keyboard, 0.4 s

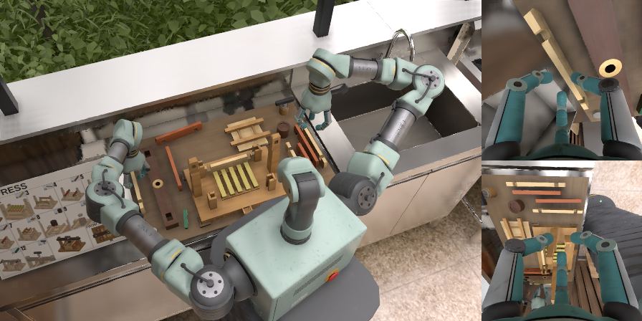R 223 1047 874, 0 100 0, -15 0 -99, 32, tips 0 -24 146, 22 12 147, -21 12 147. L -371 1273 810, -14 99 -5, 93 14 35, 33, tips 0 25 147, 21 -12 147, -21 -12 147. Base. Camera 1352, 0 82 57, 100 0 0

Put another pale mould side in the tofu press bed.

R> x1 L> d1 f15 s3 x5 thumb 0 -5 0 index -4 2 0 middle 5 2 0
